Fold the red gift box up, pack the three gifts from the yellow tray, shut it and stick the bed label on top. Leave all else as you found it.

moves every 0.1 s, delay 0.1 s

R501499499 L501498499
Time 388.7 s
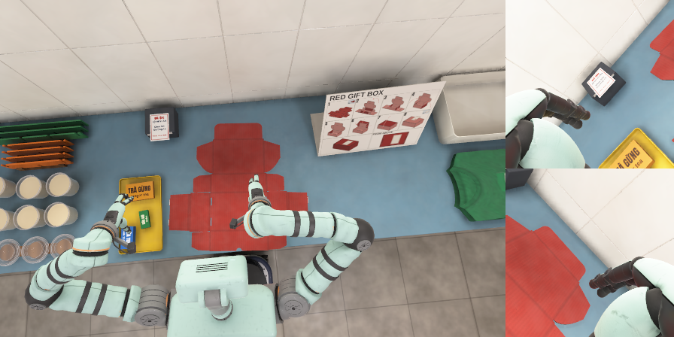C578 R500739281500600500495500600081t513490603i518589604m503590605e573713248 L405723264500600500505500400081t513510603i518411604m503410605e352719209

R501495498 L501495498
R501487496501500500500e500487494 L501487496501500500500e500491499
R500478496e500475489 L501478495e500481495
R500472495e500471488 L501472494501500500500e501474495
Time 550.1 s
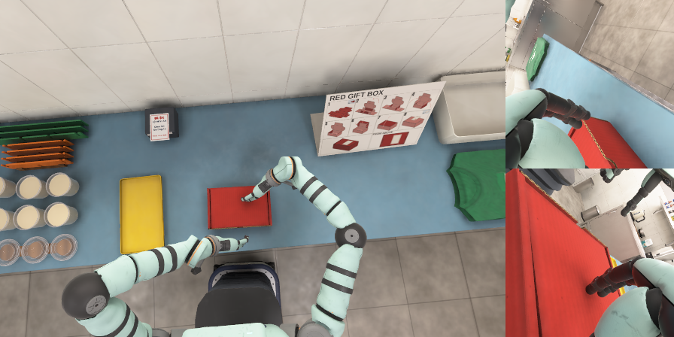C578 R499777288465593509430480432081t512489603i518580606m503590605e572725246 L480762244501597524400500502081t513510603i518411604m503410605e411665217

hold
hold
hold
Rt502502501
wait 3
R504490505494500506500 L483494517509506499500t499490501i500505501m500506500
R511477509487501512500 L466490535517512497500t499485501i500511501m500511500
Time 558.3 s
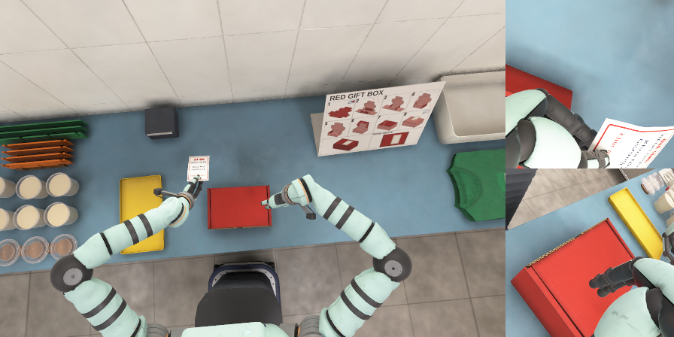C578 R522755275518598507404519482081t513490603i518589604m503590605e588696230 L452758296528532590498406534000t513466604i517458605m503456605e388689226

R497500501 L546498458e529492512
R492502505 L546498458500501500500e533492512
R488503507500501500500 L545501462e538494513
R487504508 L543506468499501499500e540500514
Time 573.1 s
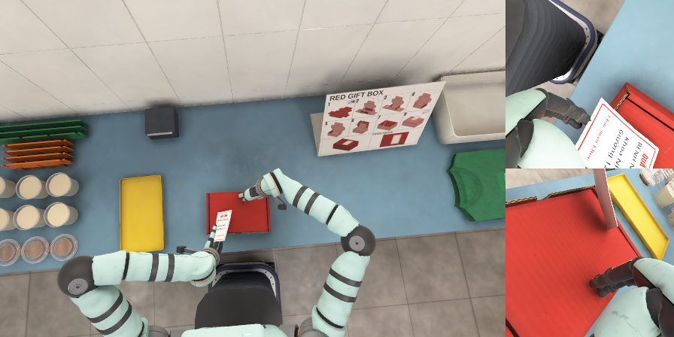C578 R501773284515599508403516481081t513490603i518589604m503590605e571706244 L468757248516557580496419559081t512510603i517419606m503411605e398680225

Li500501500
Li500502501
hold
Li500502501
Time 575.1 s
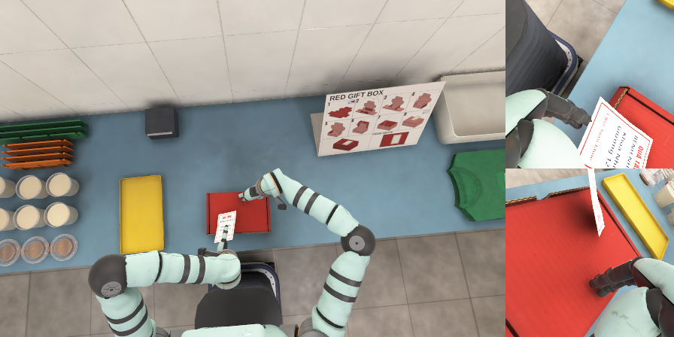C578 R501773284515599508403516481081t513490603i518589604m504590605e571706244 L476755247501558581519420557081t512510603i517420606m503411605e420673227

L501499500
Li500501501
Rm500490502
hold
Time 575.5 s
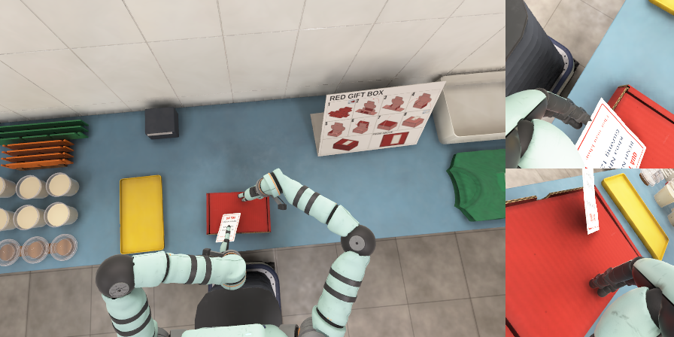C578 R501773284515599508403516481081t513490603i518589604m504590605e571706244 L476755247500557582521420556081t512510603i517419606m503411605e424672227

Li501501500
hold
hold
Li500499500
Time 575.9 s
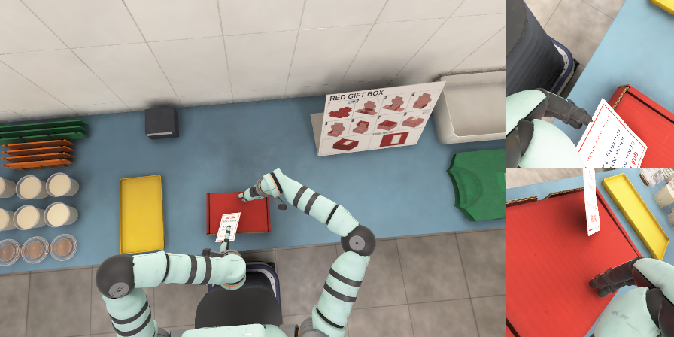C578 R501773284515599508403516481081t513490603i518589604m503590605e571706244 L476755247500557582521420556081t512510603i518420606m503411605e424672227

hold
hold
hold
hold
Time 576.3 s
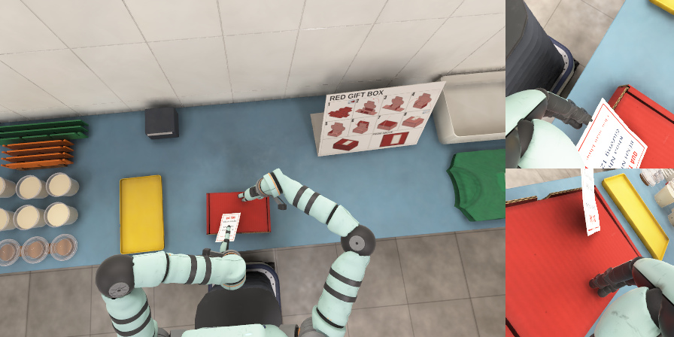C578 R501773284515599508403516481081t513490603i518589604m503590605e571706244 L476755247500557582521420556081t512510603i518419606m503411605e424672227

hold
Li499499499
hold
hold
hold
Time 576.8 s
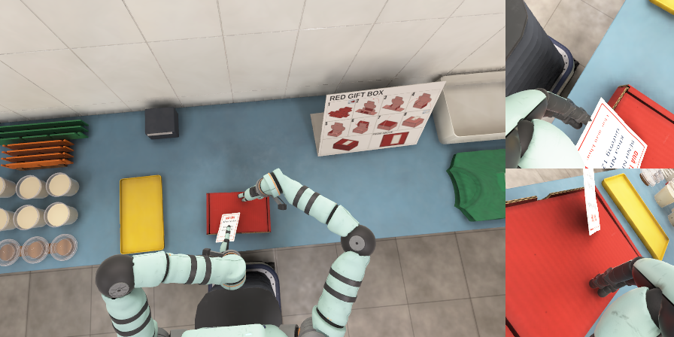C578 R501773284515599508403516481081t513490603i518589604m503590605e571706244 L476755247500557582521420556081t512510603i517419606m503411605e424672227

Rm501490503 Li500501501
Li500502501
hold
hold
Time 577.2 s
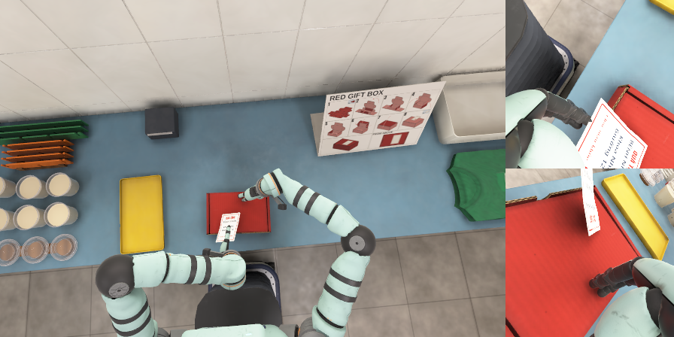C578 R501773284515599508403516481081t513490603i518589604m503590605e571706244 L476755247500557582521420556081t512510603i517419606m503411605e424672227

Rm501490502 Li501501500
Li501500500
hold
hold
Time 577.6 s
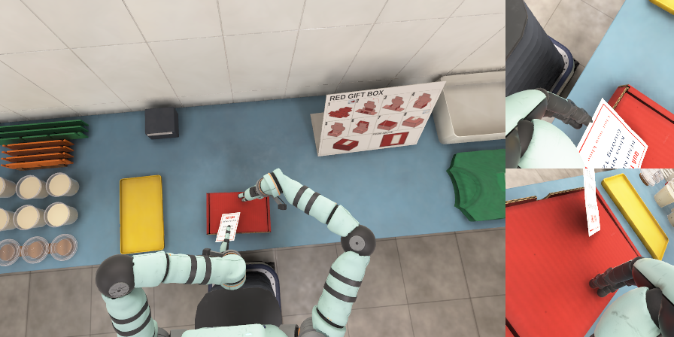C578 R501773284515599508403516481081t513490603i518589604m504590605e571706244 L476755247500557582521420556081t512510603i518420606m503411605e424672227

hold
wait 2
Li500499500
hold
hold
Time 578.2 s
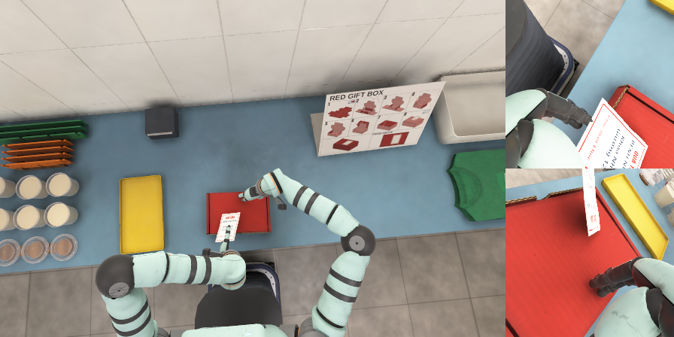C578 R501773284515599508403516481081t513490603i518589604m504590605e571706244 L476755247500557582521420556081t512510603i518420606m503411605e424672227

hold
Li499500499
hold
Rm500490502 Li499499499
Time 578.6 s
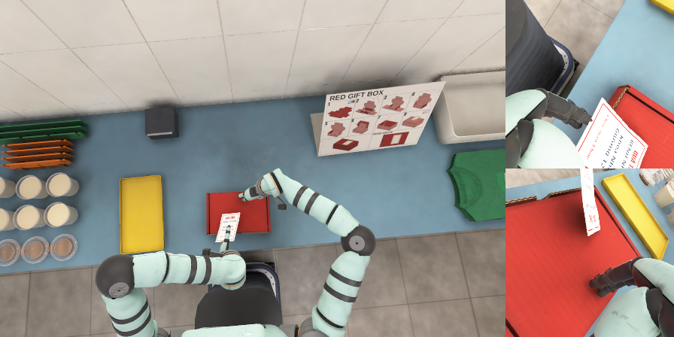C578 R501773284515599508403516481081t513490603i518589604m504590605e571706244 L476755247500557582521420556081t512510603i518419606m503411605e424672227

Li500500501
hold
hold
hold
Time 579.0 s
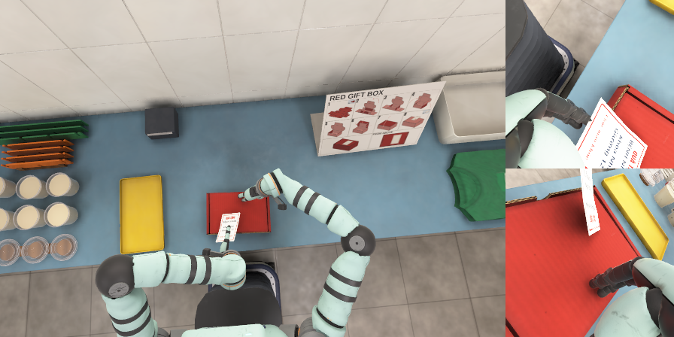C578 R501773284515599508403516481081t513490603i518589604m503590605e571706244 L476755247500557582521420556081t512510603i517419606m503411605e424672227

Li500500499
Li500499499
Li500498499
hold
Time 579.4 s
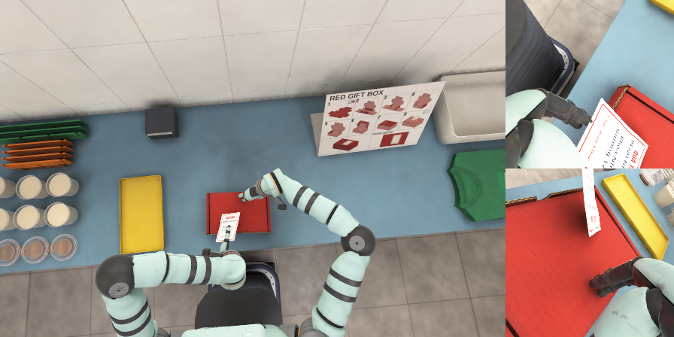C578 R501773284515599508403516481081t513490603i518589604m503590605e571706244 L476755247500557582521420556081t512510603i517420606m503411605e424672227

hold
hold
Li501501500
hold
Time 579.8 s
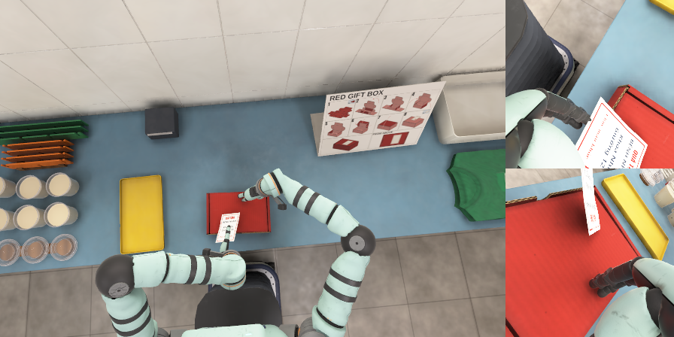C578 R501773284515599508403516481081t513490603i518589604m503590605e571706244 L476755247500557582521420556081t512510603i517418606m503411605e424672227

Li500502500
Li500502501
Li500502501
Rm501491502 Li500502501
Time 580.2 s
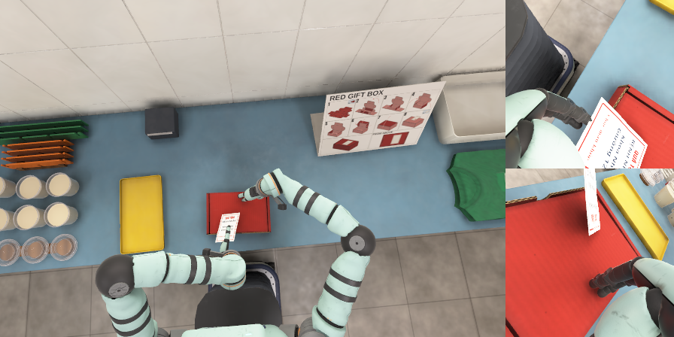C578 R501773284515599508403516481081t513490603i518589604m503590605e571706244 L476755247500557582521420556081t512510603i518420606m503411605e424672227

Li500501500
hold
hold
Li500499500
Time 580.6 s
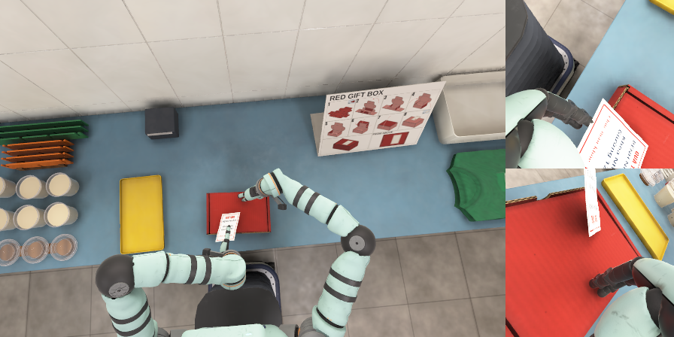C578 R501773284515599508403516481081t513490603i518589604m503590605e571706244 L476755247500557582521420556081t512510603i518422606m503411605e424672227

hold
Li499499500
hold
Li499499499
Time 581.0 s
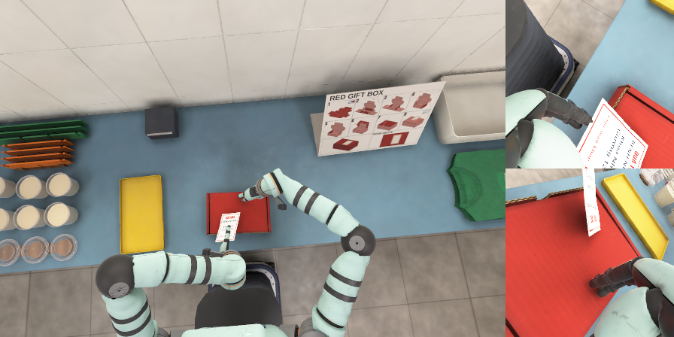C578 R501773284515599508403516481081t513490603i518589604m504590605e571706244 L476755247500557582521420556081t512510603i518420606m503411605e424672227

hold
hold
Li501500500
hold
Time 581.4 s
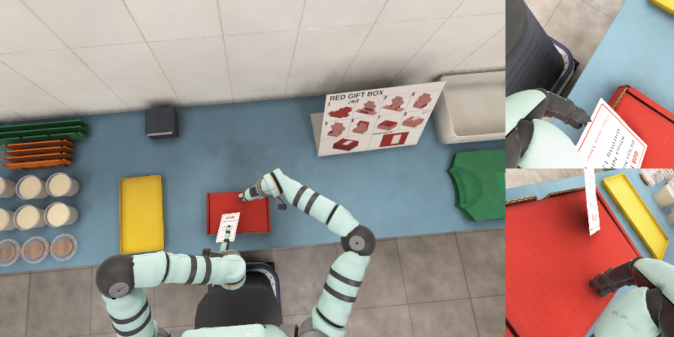C578 R501773284515599508403516481081t513490603i518589604m504590605e571706244 L476755247500557582521420556081t512510603i517420606m503411605e424672227

hold
Li500501500
Li500501501
Li500502501
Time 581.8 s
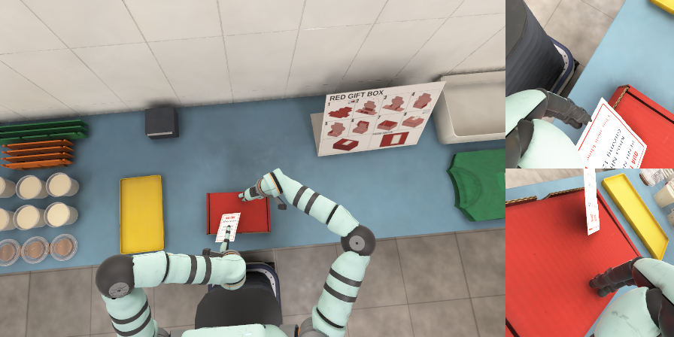C578 R501773284515599508403516481081t513490603i518589604m504590605e571706244 L476755247500557582521420556081t512510603i518420606m503411605e424672227

Li500503501
Li500502500
hold
Li500499500
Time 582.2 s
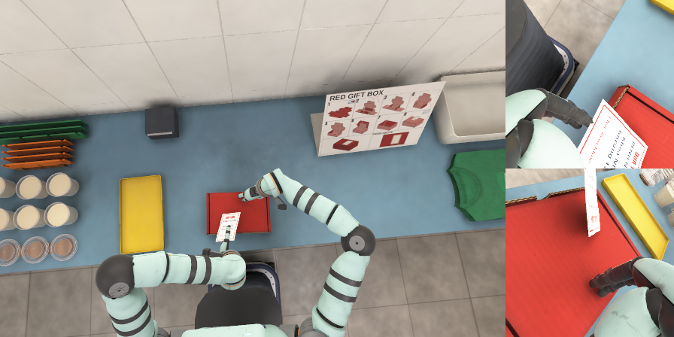C578 R501773284515599508403516481081t513490603i518589604m504590605e571706244 L476755247500557582521420556081t512510603i517423607m503411605e424672227

Li500498500
hold
hold
Li500499499
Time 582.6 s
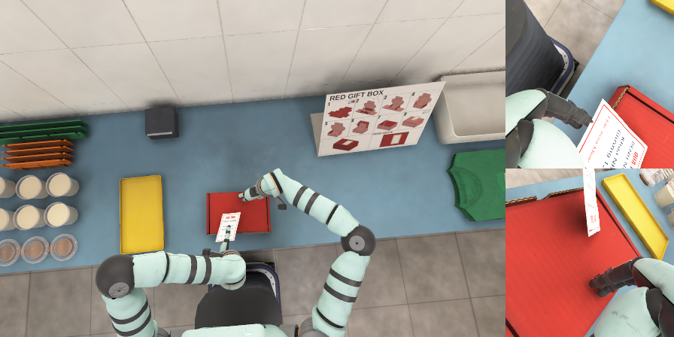C578 R501773284515599508403516481081t513490603i518589604m504590605e571706244 L476755247500557582521420556081t512510603i518421607m503411605e424672227

Li500498499e498504503
Le491518514
Rm501490502 Li500499500e485534524
Le485541526
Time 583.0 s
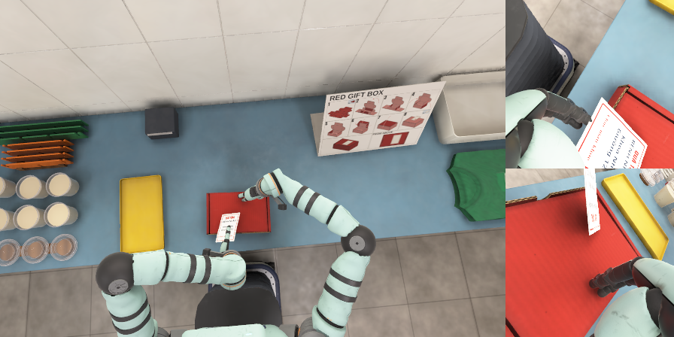C578 R501773284515599508403516481081t513490603i518589604m503590605e571706244 L476755247500557582521420556081t512510603i518419606m503411605e422675229

Li500501500e486543524
Le492545521
Le495546518
R503505500 L501499500501500501500i499502501e498543515
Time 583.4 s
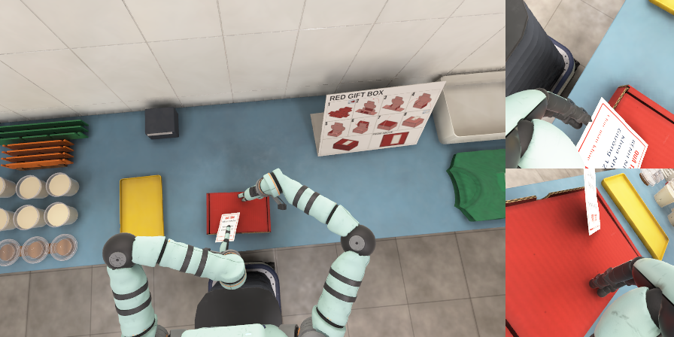C578 R501773284515599508403516481081t513490603i518589604m504589605e571706244 L476755247500558582521420557081t512510603i518420606m503411605e416694240

R503495499 L505498499503500505500i499503501e513520508
R504483499m500491502 L511498499505499510500i499502501
R506477498496501497500m499499500 L517498500507499513500
R508478496492502497500m499507499 L520501502509500515500i500499500
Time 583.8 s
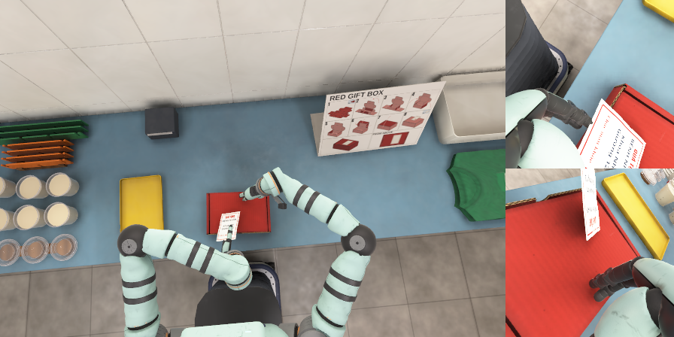C578 R502770284517598507403518481081t513490603i518589604m504581607e571704243 L478754248495555584527420554081t512510603i517422607m503411605e422702243

R507482495490502497500m499508499 L521506508509500516500i501499499
R505486496489503497500m500506499 L521509513508500515500i501498499
R500493495487502497500 L520511515507500512500i501497499
R495498492485501497500 L518512516506500510500i501498500
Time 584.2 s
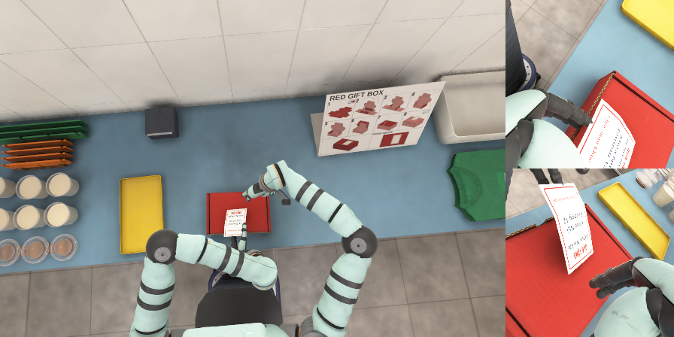C578 R505762282521598492404519482081t513490603i518589604m503589606e569701243 L487756251483541590545422544081t512510603i517421606m503411605e443697240

R494500493490500498500 L513511514504500508500
L510509511503500505500
R499499498499500500500 L506506507i500501500
L503503503e501510503
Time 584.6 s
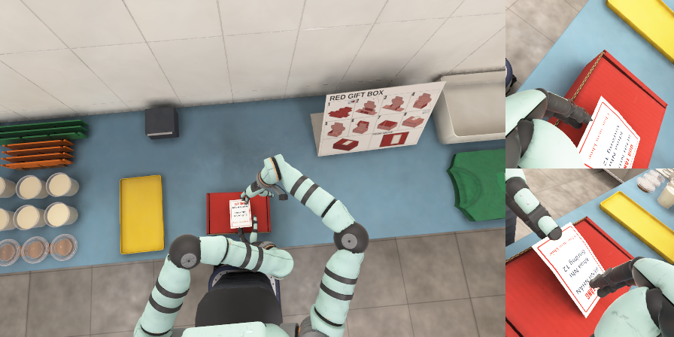C578 R504762280523595478404519479081t513490603i518589604m503590606e565703245 L494761258477532592555426539081t512510603i518419606m503411605e456699236

L501501501500501500500i499500500e498509504
Li499500500
hold
hold
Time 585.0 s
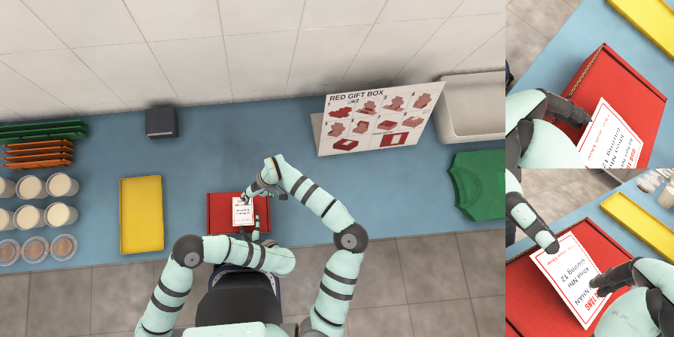C578 R504762280523595478404518479081t513490603i518589604m503590606e565703245 L495763259478531592556426538081t512510603i517420606m503411605e456702237

hold
hold
R499499498 L498499498i500501500
hold
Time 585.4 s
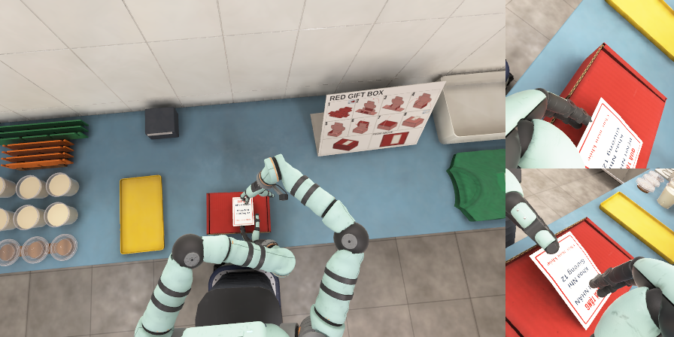C578 R504762280523595478404518479081t513490603i518589604m503590606e565703245 L495763259478531592556426538081t512510603i517420606m503411605e456701237

R499499498
hold
hold
hold
Li500501500
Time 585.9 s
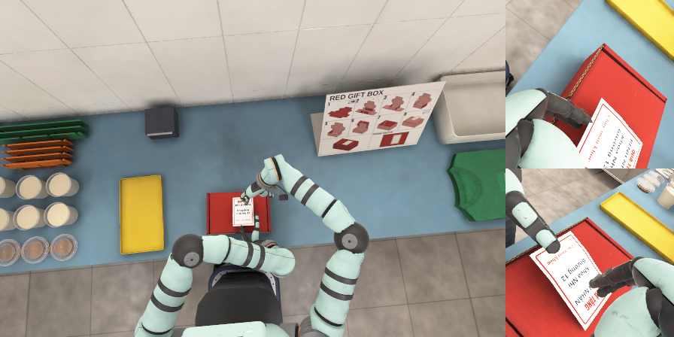C578 R504762280523595478404518479081t513490603i518589604m503590606e565703245 L495763259478531592556426538081t512510603i517421606m503411605e456701237

hold
hold
hold
hold
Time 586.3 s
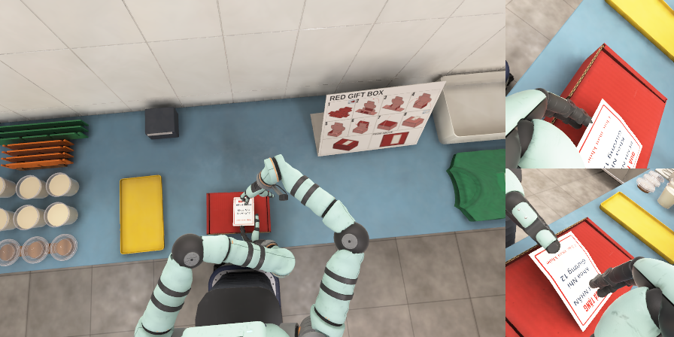C578 R504762280523595478404518479081t513490603i518589604m503590606e565703245 L495763259478531592556426538081t512510603i517422606m503411605e456701237

Li501500500
hold
hold
hold
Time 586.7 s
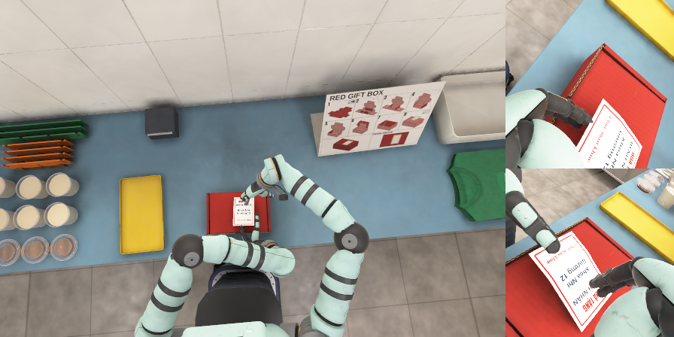C578 R504762280523595478404518479081t513490603i518589604m503590606e565703245 L495763259478531592556426538081t512510603i518422606m503411605e456701237

hold
hold
Li499501500
hold
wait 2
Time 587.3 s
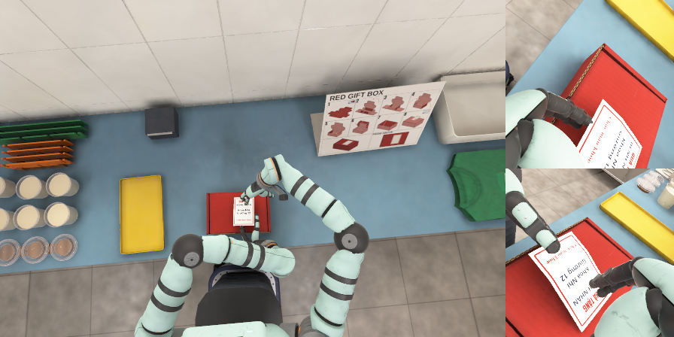C578 R504762280523595478404518479081t513490603i518589604m503590606e565703245 L495763259478531592556426538081t512510603i517423606m503411605e456701237

hold
hold
Li500501501
hold
hold
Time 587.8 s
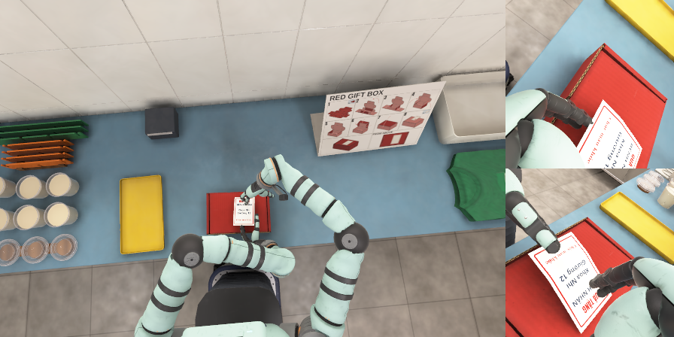C578 R504762280523595478404518479081t513490603i518589604m503590606e565703245 L495763259478531592556426538081t512510603i517423607m503411605e456701237

hold
Li500499499
Li500498499
Li500497499
